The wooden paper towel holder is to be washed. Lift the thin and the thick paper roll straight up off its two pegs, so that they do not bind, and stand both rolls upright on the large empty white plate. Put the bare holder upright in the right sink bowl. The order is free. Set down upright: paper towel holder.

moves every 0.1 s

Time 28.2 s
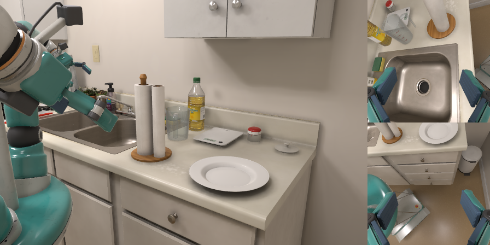C516 R460527358533565568584512447096e383500360 L392538558575564483448540424096e361495497

R500499500 L500499500
L505500497498499500500
L514501492496498499496
L526502484492497498500
L536502478489495497493
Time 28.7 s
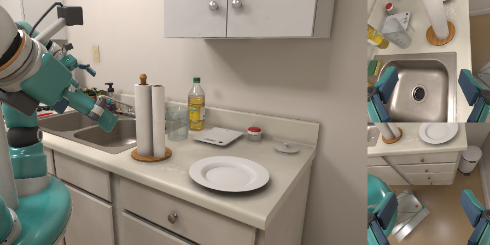C516 R460527358533565568584512447096e383500360 L401539553577561480452534419090e359494494

L542503475487494496500
L545504473486493496496
L546504473485493496500
R499499500 L546504473485493496497
L546505474486494496500
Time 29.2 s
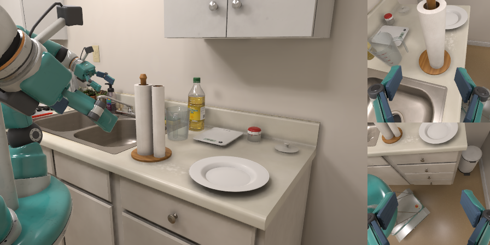C516 R460527358533565568584512447096e383500360 L425542538583550475464513408082e347496489

L546507475487494496500
L544508478490495497500
L539508482492496497500
L530508487495497498500
L521507492
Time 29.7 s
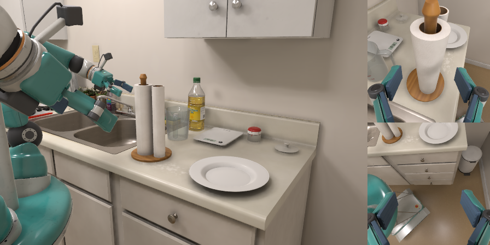C516 R460527358533565568584512447096e383500360 L445547527586543474471501404082e341498500

L512504495499500499500
L505501498
hold
hold
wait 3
L500497501
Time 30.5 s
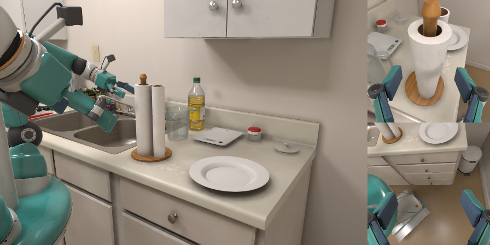C516 R460527358533565568584512447096e383500360 L448548527587542473470500404082e343498502

hold
hold
L500500499
L506502498
L513505496
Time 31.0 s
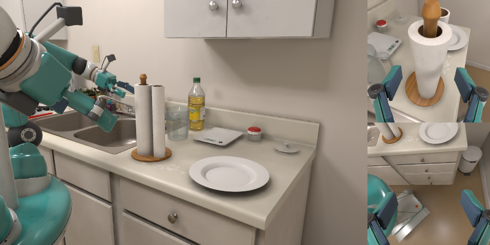C516 R460527358533565568584512447096e383500360 L449548526587542473470500404082e343498503

L520509495
L523512494
L524511493
L522510493
L517507495500499500500
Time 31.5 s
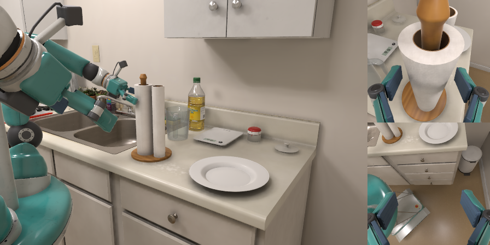C516 R460527358533565568584512447096e383500360 L461554523587542473470500405082e351499512

L512505497
hold
L501499499
hold
L500499500500500500475
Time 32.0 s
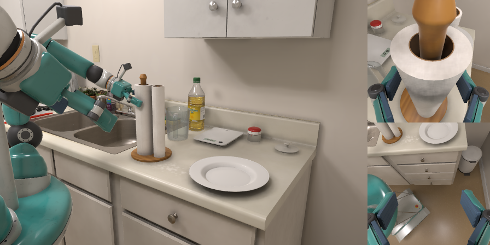C516 R460527358533565568584512447096e383500360 L464555522587542474471500404082e353499513

hold
hold
hold
hold
hold
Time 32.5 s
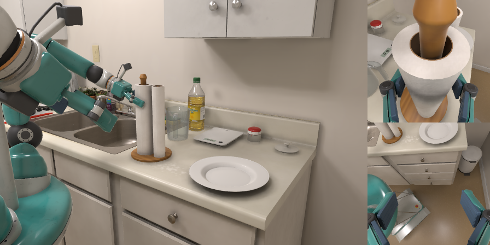C516 R460527358533565568584512447096e383500360 L464556522587542474471500404064e354499513

hold
hold
hold
L500489500
L500478500
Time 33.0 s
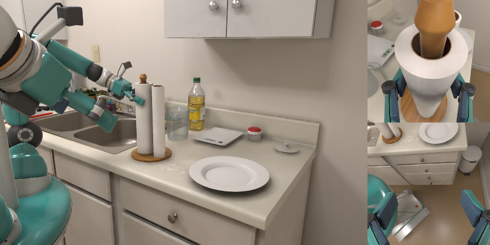C516 R460527358533565568584513447096e383500360 L464553522587543474471500404061e353499513

L499464500
L499454500
L500448500
L500446500
L500446499
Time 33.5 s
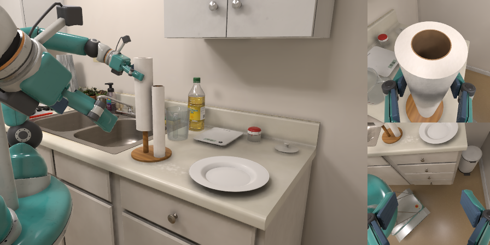C516 R460527358533565568584512447096e383500360 L464528522586543474471500404061e347499511

L500447499
L500447500
L500447500
L500447500
L500447500
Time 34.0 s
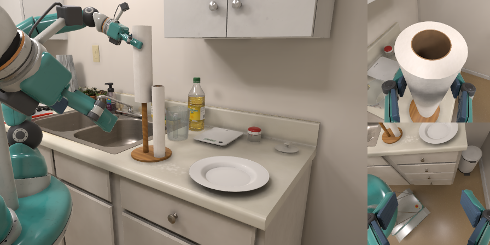C516 R460527358533565568584512447096e383500360 L464499522586543474471500404061e350499514

L500446500
L500447499
L500453499
L501459500
L501469500
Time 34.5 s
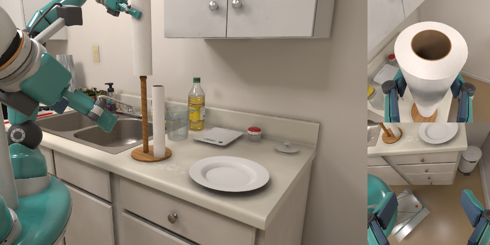C516 R460527358533565568584512447096e383500360 L464475522586543474471500404061e365499516

L500479500
L499488500
hold
hold
hold
L509499495500501500500
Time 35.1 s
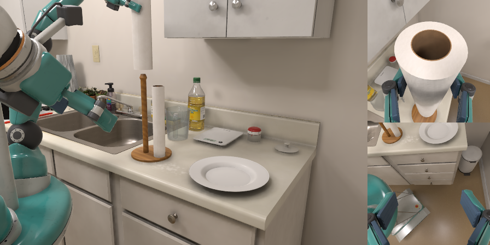C516 R460527358533565568584512447096e383500360 L464471522587543474471500404061e371500516

L519499489
L531502481500502500500
L539505476
L543509473500502499500
L544511473500503499500
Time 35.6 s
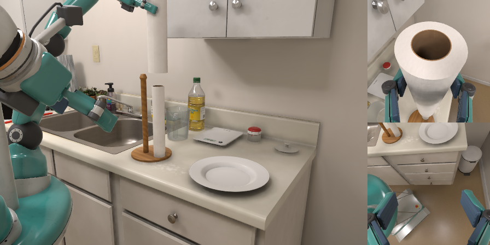C516 R460527358533565568584512447096e383500360 L481474511586543471468500405061e384501513

L543515473
L542519474499502500500
L540522475499503500500
L539524476500503499500
L538528476500503499500
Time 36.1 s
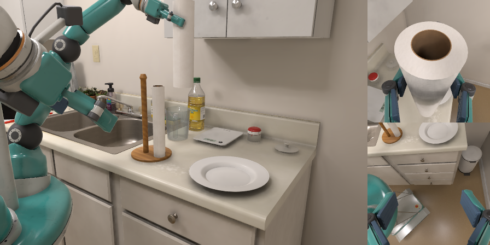C516 R460527358533565568584512447096e383500360 L504486496584543467463500407061e399506507

L537530477500503500500
L535532478500503500500
L534533479500503499500
L532535479500503499500
L531536480500503500500
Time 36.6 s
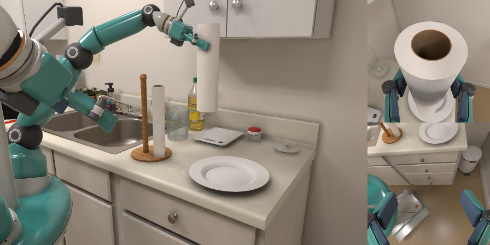C516 R460527358533565568584512447096e383500360 L523504484582542462458500409061e411512504

L531537481500502500500
L530539482500502500500
L528540482500503500500
L526541484
L524543486500502500500
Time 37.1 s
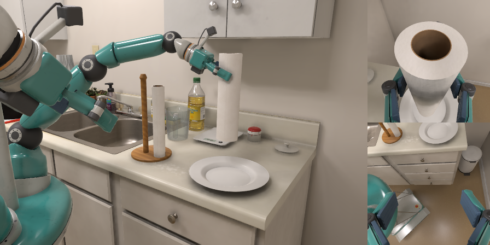C516 R460527358533565568584512447096e383500360 L539527473580543458454500411061e423522499

L520545487
L515542491500501499500
L509536494
L504527496500501500500
L501518498
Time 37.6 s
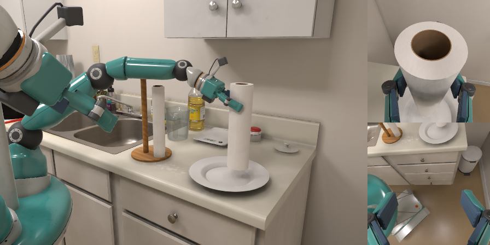C516 R460527358533565568584512447096e383500360 L547548468579542456452500412061e429528499

L499509500
hold
L499498500
hold
hold
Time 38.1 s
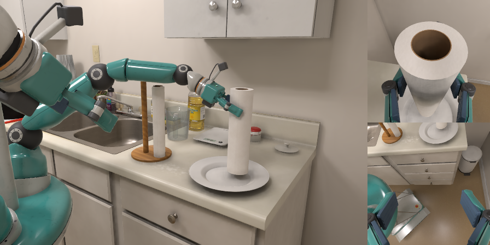C516 R460527358533565568584513447096e383500360 L547551468579543456451500413061e429529499

L499502500
L499506500
L499508500
L499509500
L500508500
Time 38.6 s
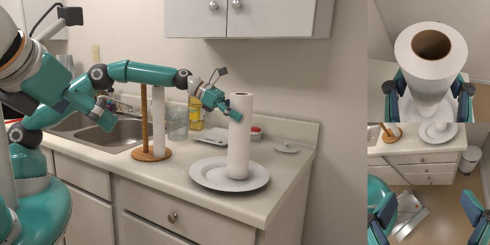C516 R460527358533565568584513447096e383500360 L547556468579542456451500413061e429529500

L499507500
L499504500
hold
hold
hold
L500499500500500500500
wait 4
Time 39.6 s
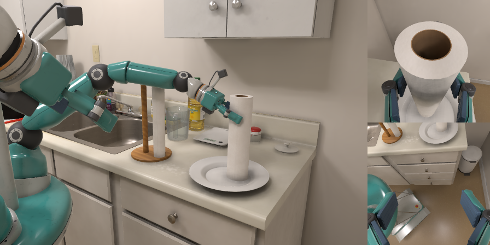C516 R460527358533565568584512447096e383500360 L547557468579542456452500412061e429529500

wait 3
L499499500500500500529
hold
hold
L500498500
hold
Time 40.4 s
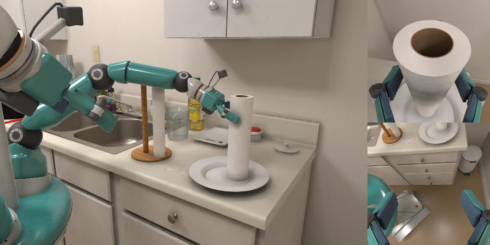C516 R460527358533565568584513447096e383500360 L547557468579542456452500412087e429529500

hold
hold
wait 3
L491495504
L481491509
L471484515
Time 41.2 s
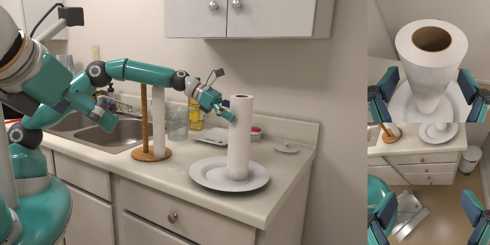C516 R461528358533565568584513447096e383500360 L543556470579542456452500412090e425525502

L467481517500500500496
L470483515
L477487510500499501476
L485490505498498500500
L490490501497496499476
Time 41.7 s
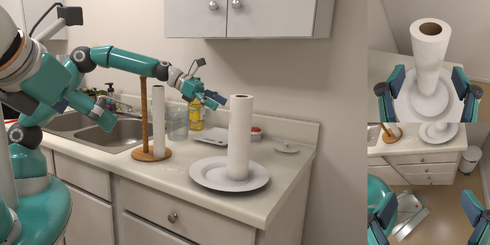C516 R460527358533565568584513447096e383500360 L530548477580541457453499412068e412514508

L489489498496491498500
L485485497494487497500
L481484497493485497500
L479484499494484497500
L476488502495483498500
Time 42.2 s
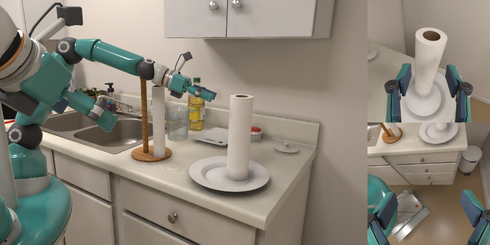C516 R460527358533565568584513447096e383500360 L521541476591533473475491404056e400506507

L472493505495482499500
L470495507496481500500
L469496508497481501500
L467498509498481501500
L465500509498481502500
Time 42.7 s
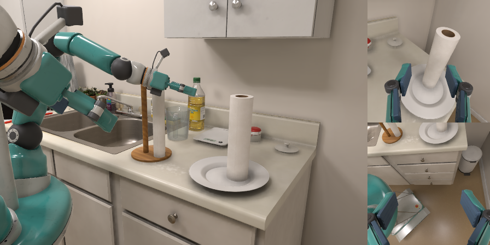C516 R460527358533565568584513447096e383500360 L505539481595532504509484402056e387500506

L463501510499482503500
L461503512501482503500
L459504513501481504500
L459504513502481505500
L458504513503482506500
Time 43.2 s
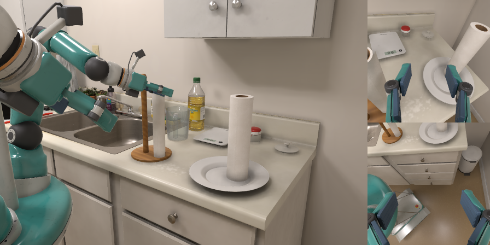C516 R460527358533565568584513447096e383500360 L483541488586537536543487411056e377498506

L457504513503483506500
L460504512503484506500
L465503510504486506500
L474502508503489505500
L483502507502492503500
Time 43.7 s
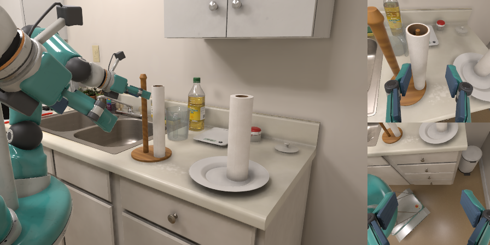C516 R460527358533565568584513447096e383500360 L463543494569542559566497425056e372497506

L496505511502495502500
L507508516501497502500
L512509516
L511507512
L506503506
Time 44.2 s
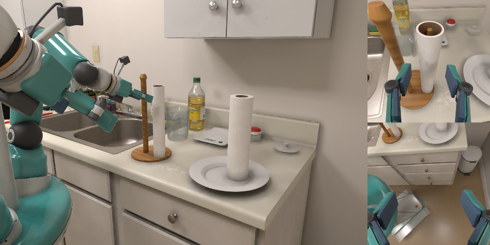C516 R460527358533565568584512447096e383500360 L466548501565543563570500428056e375497506

hold
hold
hold
L504502505
L510505510
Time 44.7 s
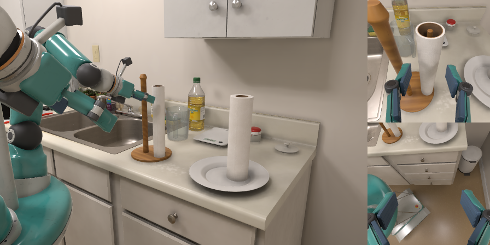C516 R460527358533565568584512447096e383500360 L467549503565543563570500428056e375497506

L515508514
L517510517
L516511518
L515510517
L512507513
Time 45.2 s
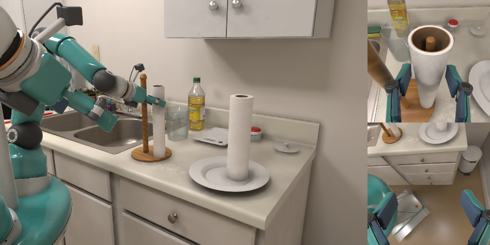C516 R460527358533565568584512447096e383500360 L476555512565543563570500429056e382499507

L509504509
hold
hold
hold
L499499500500500500480
hold
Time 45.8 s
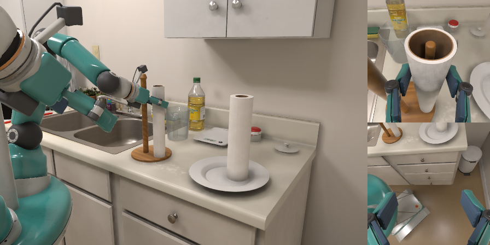C516 R460527358533565568584512447096e383500360 L478556513565543563570500428056e383499507

L500499500
hold
hold
hold
hold
